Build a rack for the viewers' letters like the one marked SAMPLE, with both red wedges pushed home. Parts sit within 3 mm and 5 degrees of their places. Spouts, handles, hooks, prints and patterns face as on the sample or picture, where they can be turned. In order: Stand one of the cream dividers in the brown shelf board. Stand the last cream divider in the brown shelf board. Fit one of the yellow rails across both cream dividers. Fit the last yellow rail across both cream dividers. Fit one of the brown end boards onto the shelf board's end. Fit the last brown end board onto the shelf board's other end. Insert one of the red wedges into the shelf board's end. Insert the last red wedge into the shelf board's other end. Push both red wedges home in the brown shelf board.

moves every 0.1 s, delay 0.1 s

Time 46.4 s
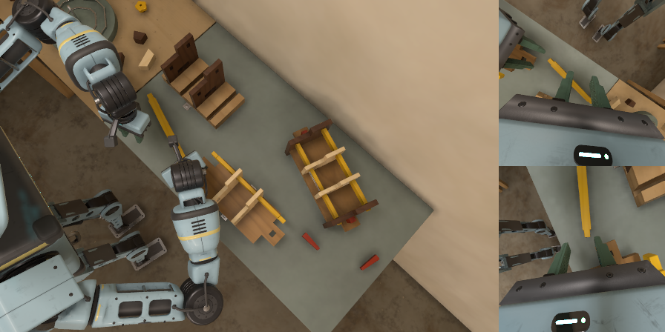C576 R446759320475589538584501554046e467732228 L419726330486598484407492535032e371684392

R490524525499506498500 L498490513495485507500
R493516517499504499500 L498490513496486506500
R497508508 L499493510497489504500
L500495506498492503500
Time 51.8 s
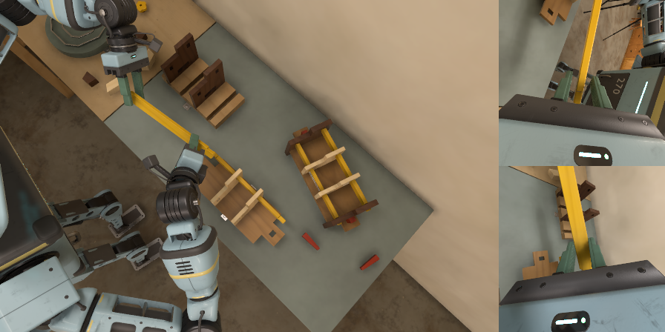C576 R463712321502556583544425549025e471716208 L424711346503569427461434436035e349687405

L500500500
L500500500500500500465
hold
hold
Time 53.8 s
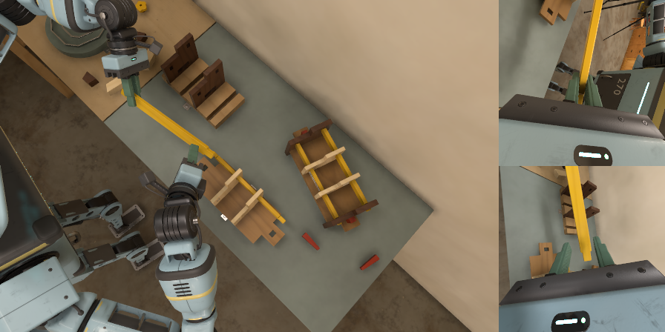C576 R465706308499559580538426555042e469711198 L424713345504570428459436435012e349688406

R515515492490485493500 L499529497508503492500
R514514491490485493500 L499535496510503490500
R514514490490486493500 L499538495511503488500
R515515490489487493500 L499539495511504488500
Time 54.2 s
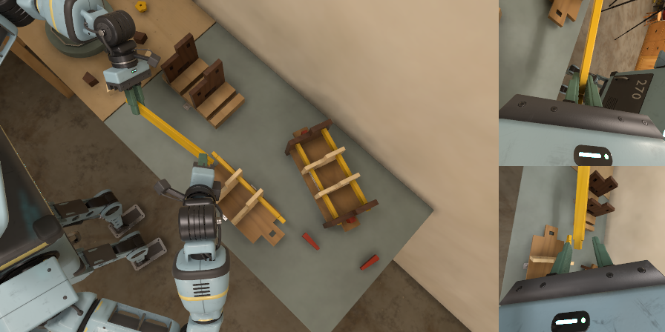C576 R471712304490571570517432571039e470710200 L424726344510577437449450430012e346691407

R515515491489486493500 L499539495512504488500e495506502
R515514491490486493500 L499539495512504488500e495505502
R516514491490486493500 L499539495511504488500e497508501
R516514490490487493497 L499539495511503488500
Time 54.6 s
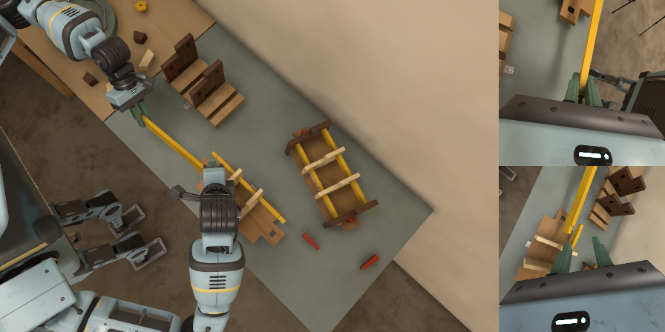C576 R477718301486581557498442581039e471710203 L423741342520584449439470426012e345694407

R516514490490487493500 L500538496511503488500
R516514490489486492500 L501534494510504489500
R516514491489486493500 L504525492508503492500
R517513491490486493500 L507517490505502494500
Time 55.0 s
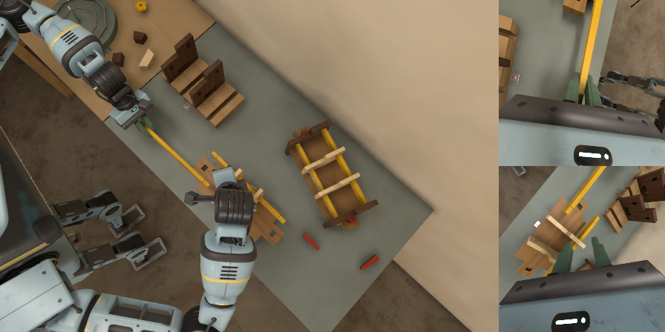C576 R485725296485591539472458586036e473708210 L424758339533587463432495427012e346700407

R517513490490487493500 L509507490
R517513490490487492500 L507502492
R517513490490486492500
R517513490490486493500e502492507 L501500500
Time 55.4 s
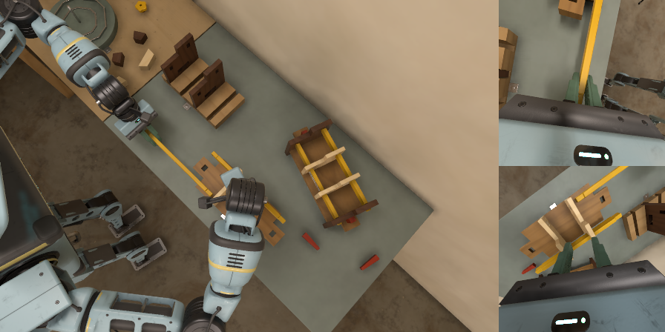C576 R492731292489597522451475584036e474707214 L427761336536587465431500428012e350701405

R517513490490486493500e502488504
R517514491490487493500e502489505
R516517491490488493500
R512520494493491495500 L500499500
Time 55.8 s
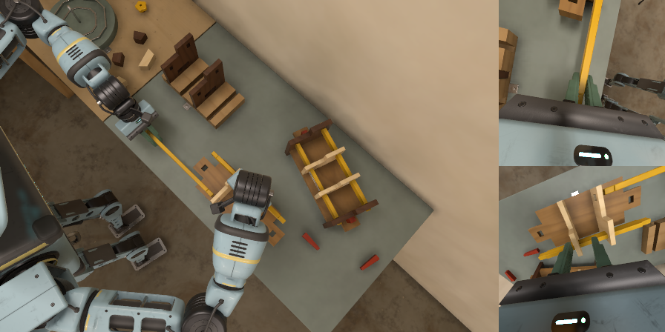C576 R499737288496600506433493574036e475703217 L427762336536587465431500428012e350701405

R506526497
R501527499
R500521499
R500512500
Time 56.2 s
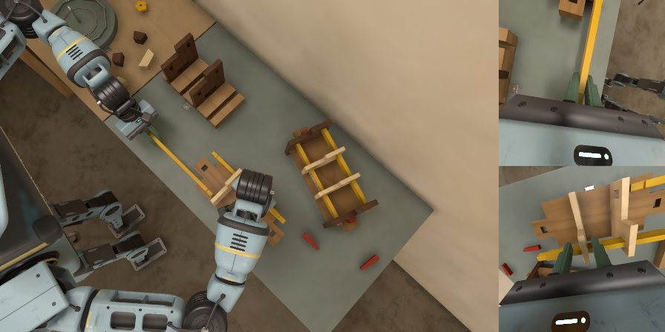C576 R502746286499600501429499570036e474706216 L427761336536587465431500428012e350701405

R500505500
hold
hold
R500500500500500500464
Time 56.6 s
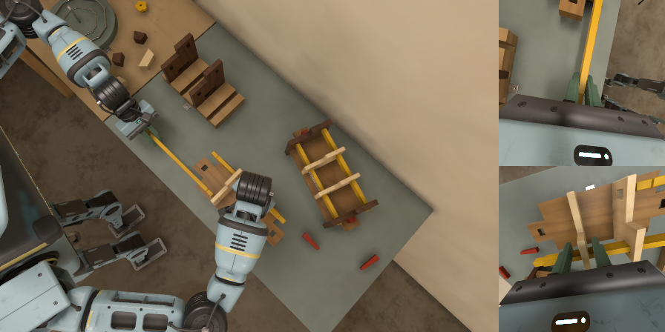C576 R502749286499600501429499570036e474708216 L427761336536587465431500428012e350701405

hold
hold
hold
hold
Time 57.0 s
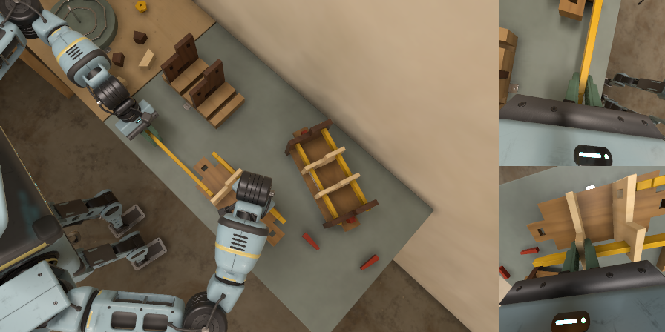C576 R502749286499600501429499570012e474708216 L427761336536587465431500428012e350701405

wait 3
L504500499
L508500497500499500500
L509500495
L509500493e511497495
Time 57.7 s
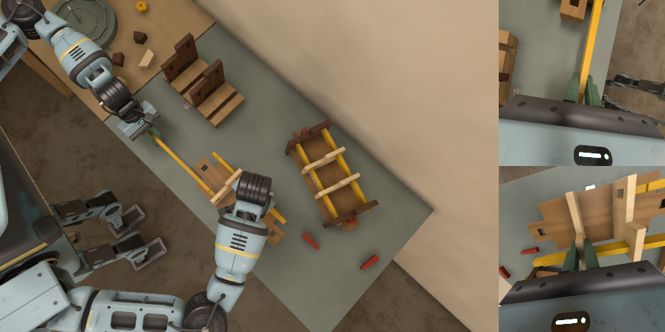C576 R502749286500600501429499570012e474708216 L429761335536587466431500427012e353701404

L509500491
L509500491
L510500491
L511499490
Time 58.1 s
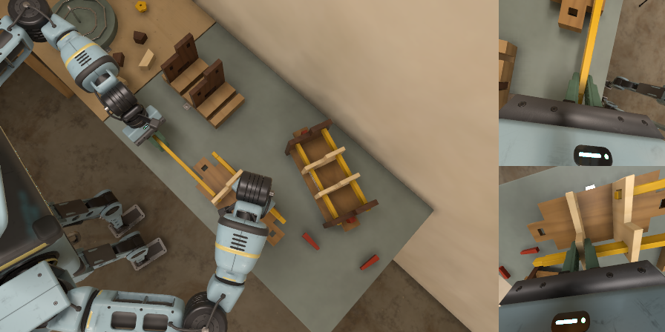C576 R502749286499600501429499570012e474708216 L433762331536587466431500427012e357701402

L514499486
L518500482
L519500481
L518500482
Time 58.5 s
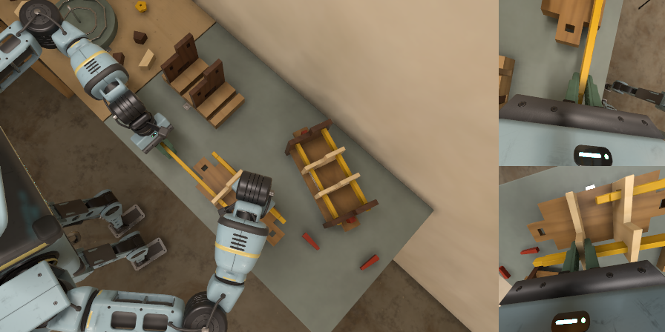C576 R502749286500600501429499570012e474708216 L441762324536587466431500427012e366702396

L516499485
L513499488
L511499490e511497491
L511500490
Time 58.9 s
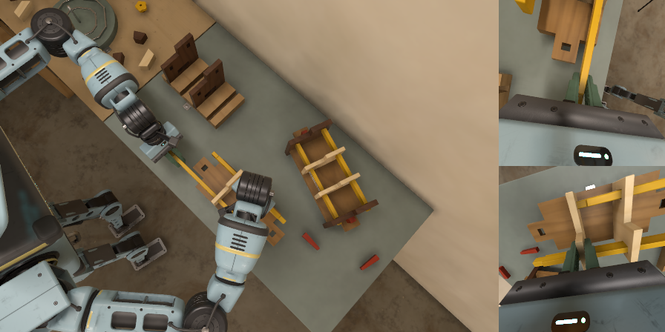C576 R502749286499600501429499570012e474708216 L447762318536587466431500427012e373702391

L512500488
L514500486
L517499483
L521499479
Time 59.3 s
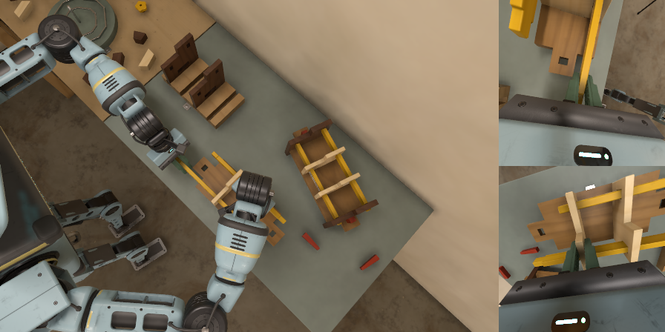C576 R502749286500600501429499570012e474708216 L452762313536587466431500427012e377702387

L523499478
L523500478
L520499481
L515499484
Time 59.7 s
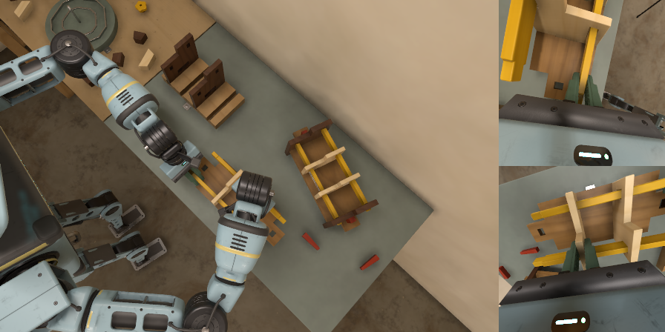C576 R502749286499600501429499570012e474708216 L461762304536587466431499427012e385703377

L509499491
hold
hold
hold
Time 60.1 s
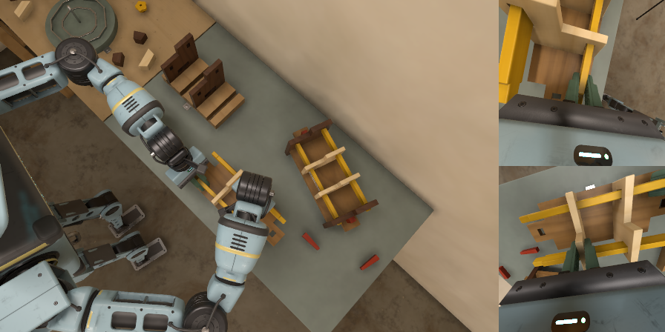C576 R502749286499600501429499570012e474708216 L465762301536587466431500427012e389704371

L500499500500500500518
hold
L500500500
hold
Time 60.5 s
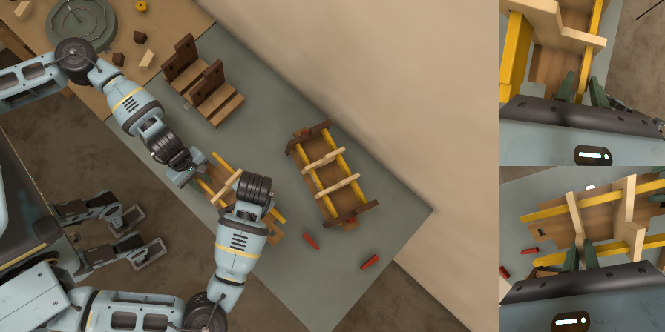C576 R502749286499600501429499570012e474708216 L465761301536587466431500427030e389704371

R500500500500500500520 L498496502
L494487505
L489478512500502499500
L484473520501504500500
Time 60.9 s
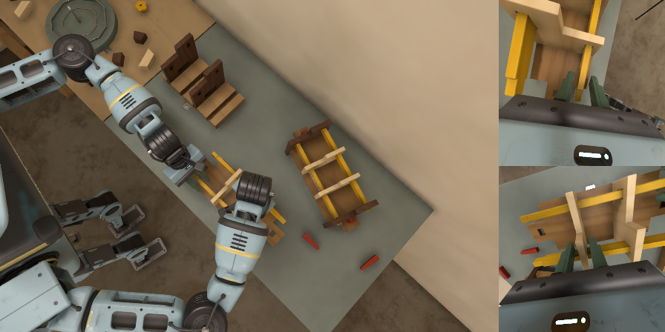C576 R502749286499600501429499570032e474708216 L463758302536587466431500428030e388702373

L480476528503508500503e483482525
L478485535505513500500
R500494500 L477494539506516501500
R500484500 L477495540507518501500
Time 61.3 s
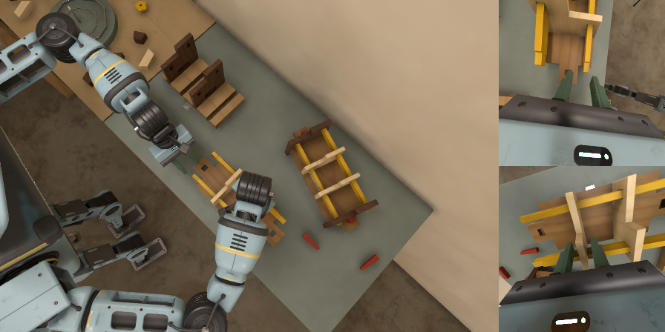C576 R502749286499600501429499570032e474708216 L454749315531588465421504438033e381696384

R499473503500500499500 L477495540507518500503
R497464508501500498500e503482507 L476495541507518500500
R491467520503500497503e503480512 L477495541507517500500
R485478535505500495500e503487520 L477495541507517500500
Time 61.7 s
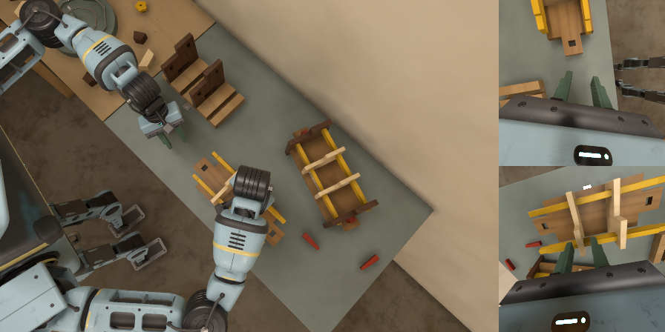C576 R500735290502600504429499570032e475701219 L443747335521592468407509465036e367694396

R480491546506500494505 L477495541507518501503
R478499549506500494500 L477496541507518501500
R479501550506500494500 L478494541507517500500
R478504550506500493500 L477495541507518500500e476492512
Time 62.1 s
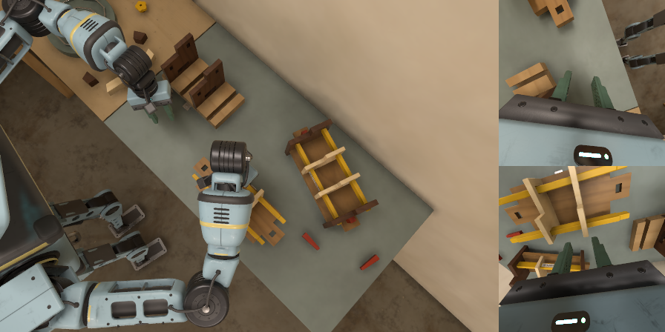C576 R492733308510599511429499570037e476700228 L434745350514595472401511488039e360693401

R478505550507500493503 L477495541507518500503
R478505549507500494500 L478495541507517500500
R478507550507500494500 L477495542507517501500
R479506549506500493500e490501536 L478494542507517500500
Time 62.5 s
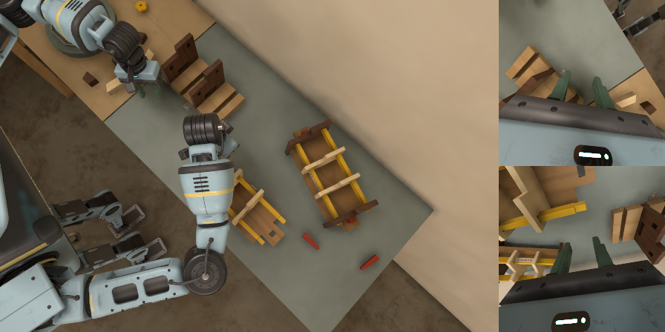C576 R482736333520596521429499570040e473703247 L422742370506598480402510519042e346690407

R478506550506500493500e488500537 L478494542507518500500
R478505549507500493500e486501537 L478495541507518500500
R478506549507500494503e484503537 L477496542507518501500
R479505550507500494500e481502538 L478494542507518500500
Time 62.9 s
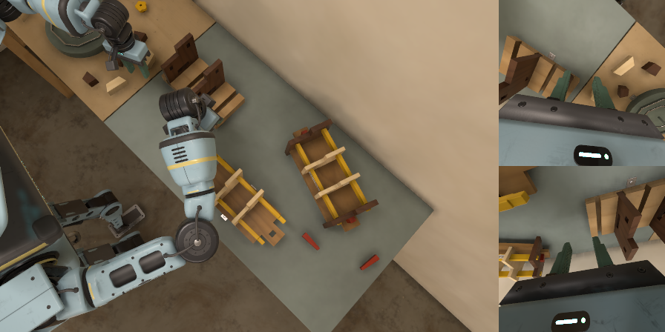C576 R472738354529591530429500570043e467703264 L412740388502599489411507545042e336688410

R479504549507500493500e478501537 L478494541507517500500
R479503546507500493500e477500535 L479494539507516500500
R482502539506500495500 L482496534506514500500
R487503529504500496500 L487498525504511501500
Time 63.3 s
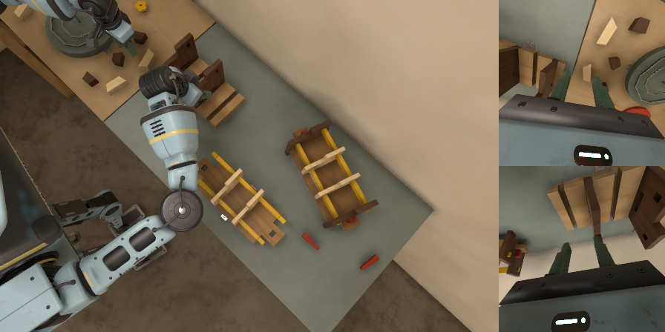C576 R464740372536586537429500570043e459703276 L404738403501600497423503563042e328687411

R493500518 L493497515503507500500
hold
hold
hold
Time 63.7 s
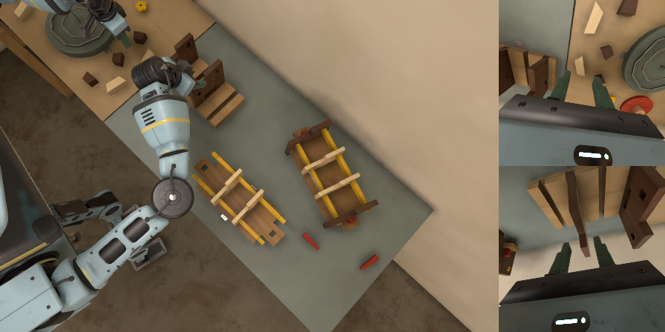C576 R461740378539584539429500570043e454703283 L401737409500600500428500570042e324687411

hold
hold
R504508504 L510499500
R508516508 L522497501
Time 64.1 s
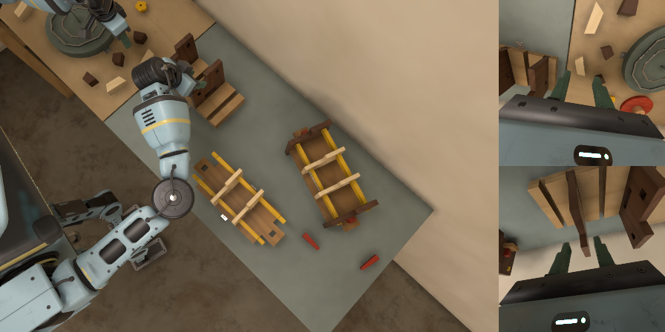C576 R462741379539584539429500570043e453704283 L403737409500600500428500569042e326687411

R511524512501500501500 L537496501500500501500
R512527514 L547494501e547492489
R513526513 L551492500
R511523512500499500500 L552491501501499500500
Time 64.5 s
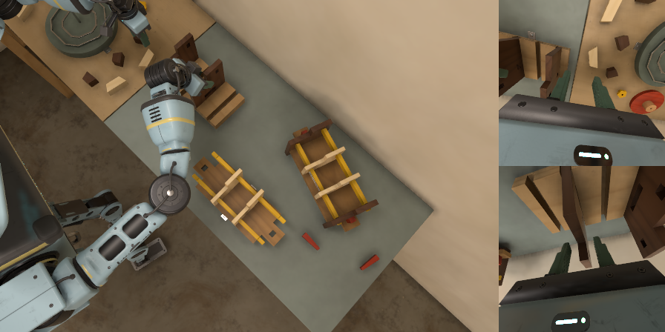C576 R466751384538584540429499571043e450708285 L418735409499600500428500569042e339686408

R508518509 L551497501
R505513506500500500460 L547503500
R503507503500500500460 L536508500
R501501501500500500460 L523510501
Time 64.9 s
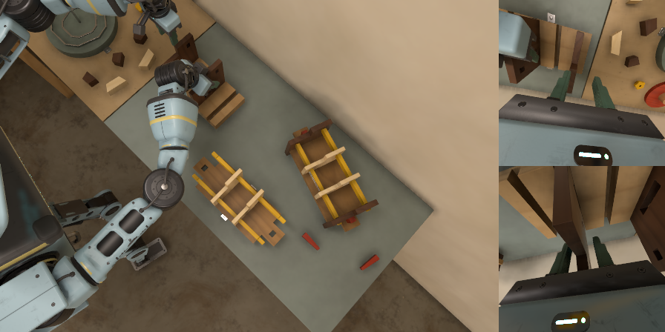C576 R470758387537584540429499570026e445711289 L441735409498600500428499569042e366685396

R500499500 L511508501
hold
L500500501500500500500
R500498500
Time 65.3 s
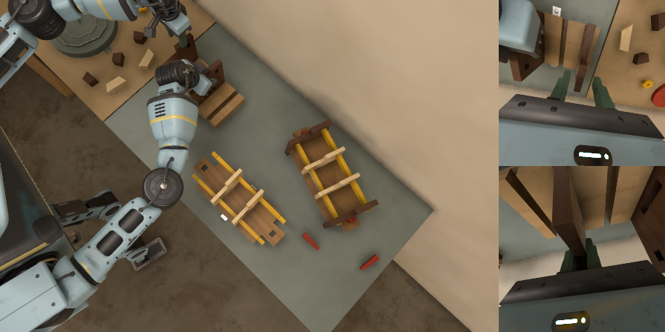C576 R470758387537584539429499570016e445711289 L443737410499600500427499569042e369686394

R500489500
R500478500
R501467497e508482496
R504462491e513480491
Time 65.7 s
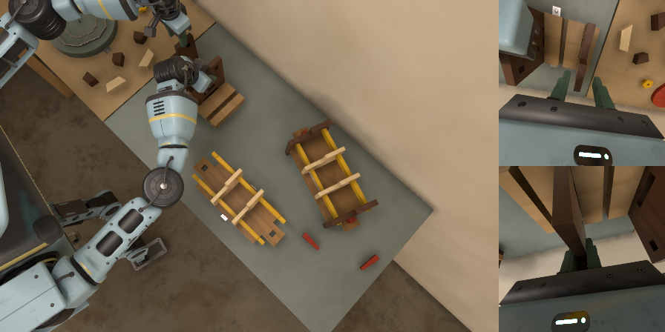C576 R470750387538584540429499570016e447706289 L443737410499600500428499569042e369686394

R510461479e523483480
R516464467e530487470
R520469460e531490465
R521471458e529491462
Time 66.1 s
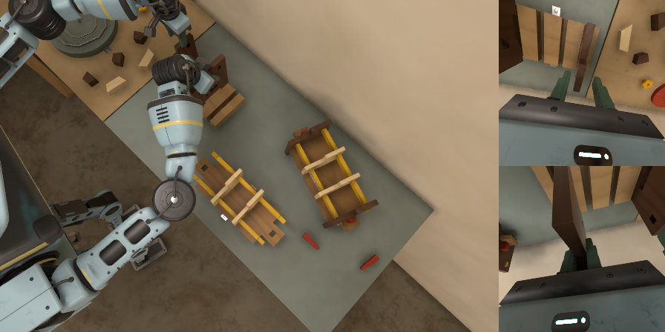C576 R476734375538584540429499570016e458700277 L443737410499600500428499569042e369686394

R521474457e526492461
R521477457e523493460
R522477456e520492459
R522479455e518494459
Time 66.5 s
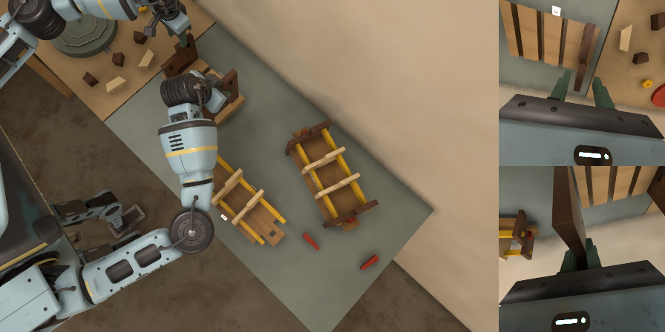C576 R485724356538584540429499570016e469697261 L443737410499600500427499569042e369686394

R523478455e515494459
R522482455e512495459
R523480454e510494458 L500499500
R522484454500500501500e508496459
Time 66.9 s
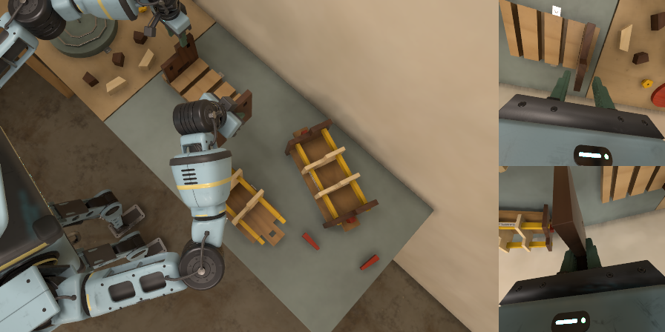C576 R495715336538583540429499570016e474695243 L443737410499600500428499569042e369686394

R523484454e505496459
R523485454e503496459
R523487453
R523491452
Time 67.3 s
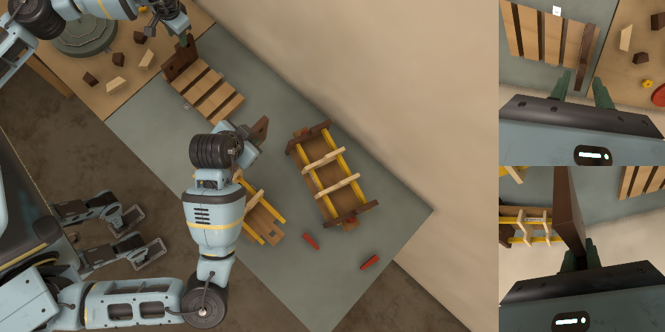C576 R503709319537583540429498570016e476693229 L443737410499600500428499569042e369686394

R524490453
R523494453
R523498453
R524501452500500501500e491500463
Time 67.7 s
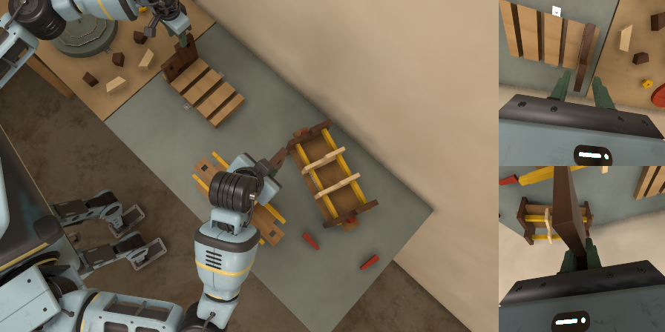C576 R515706295538583540429498570016e474694208 L443737410499600500428499569042e369686394

R524506452e489501463
R523510453e488504466
R521519456e487507468
R520526459e486507469
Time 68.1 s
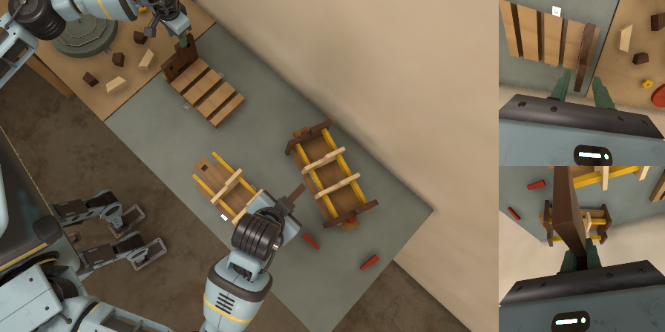C576 R524710277537584540429498570016e470695197 L443737410499600500427499569042e369686394

R518535464e487508474
R515541470e487509477
R511545478e488510481
R507550484e491509486
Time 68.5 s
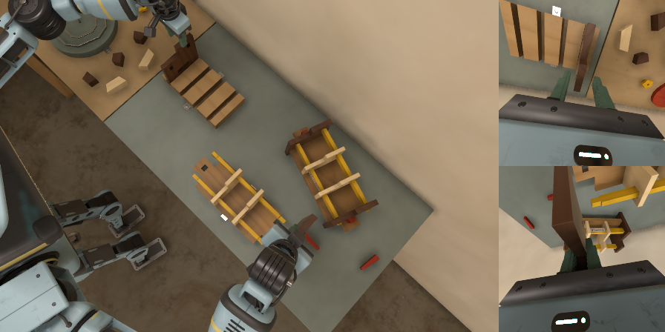C576 R531725263538584540429498570016e465699185 L443737410499600500428499569042e369686394

R503551491
R500550497
R495545503
R492541507
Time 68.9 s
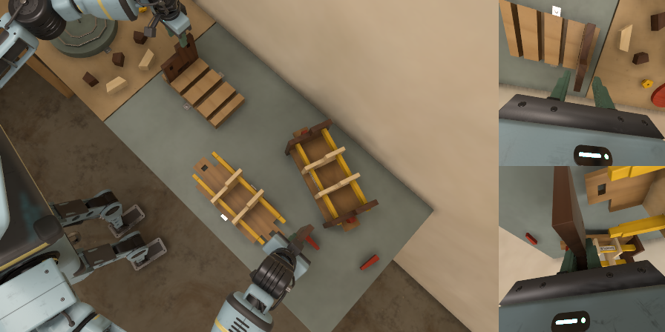C576 R532749260538584540429499570016e461704180 L443737410499600500428499569042e369686394

R493531507
R495521505
R497510502
R498503501
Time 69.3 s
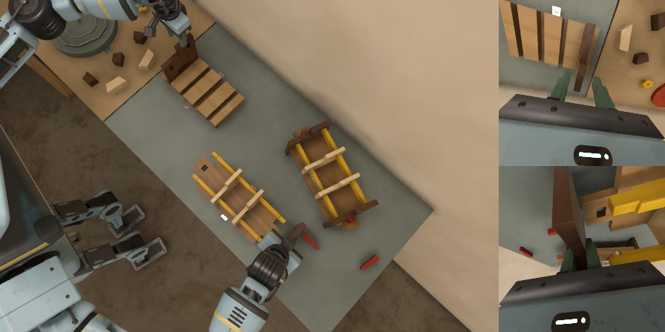C576 R530759262538583540429499570016e461707181 L443737410499600500428499569042e369686394

R499502500500499501500
hold
hold
L501509500
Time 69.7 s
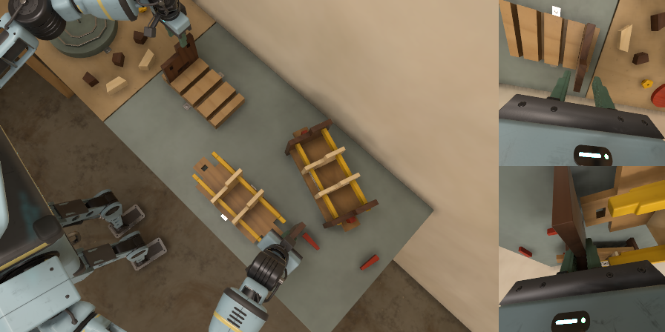C576 R529759262538583540428499570016e461707181 L443737410499600500428499569042e369686394

L501519500
L501529500
L501532500
L501532499
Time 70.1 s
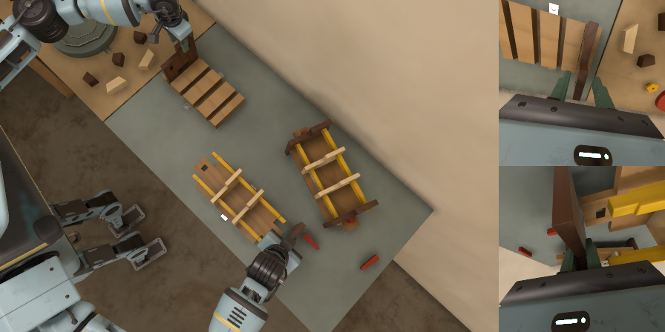C576 R529759262538583540428499570016e461707181 L444748409499600500428499569042e369692394

L501528500
L501522500
L500517500
L500508500
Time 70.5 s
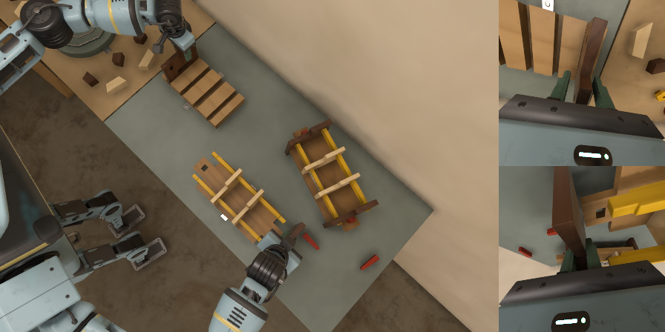C576 R529759262538583540428499570016e461707181 L444757409499600500428499569042e369696394

hold
hold
L500500500501500500460
L500500500501500500460
L501500500500500500462
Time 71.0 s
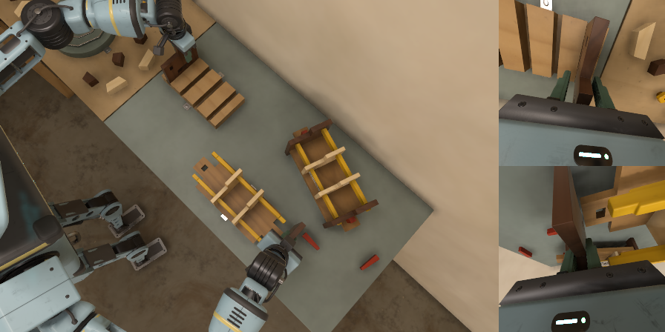C576 R529759262538583540428499570016e461707181 L443758409499600500428499569038e369697394

hold
hold
hold
L500495500
L500485500
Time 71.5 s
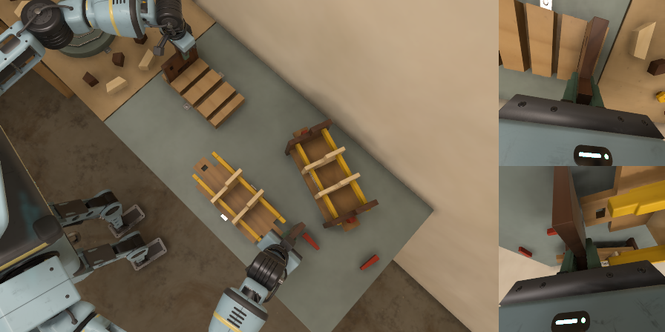C576 R529759262538583540428499570016e461707181 L444758409499600501427499569016e369697394

L501474498
L501465494
L503466482
L505474465
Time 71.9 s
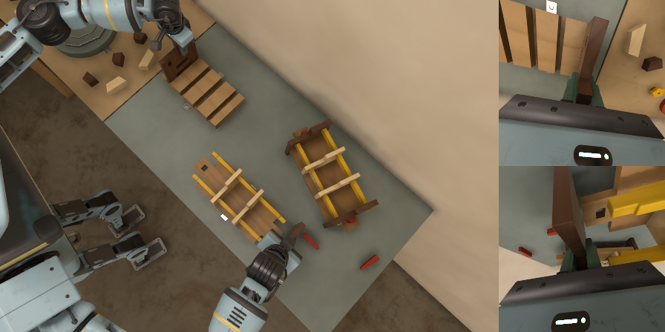C576 R529759262538583540428499570016e461707181 L444746408499600501427499569016e369690395

L506487452
L507494447e506493494
L507500447499500501500e509496491
L507502448e512499489
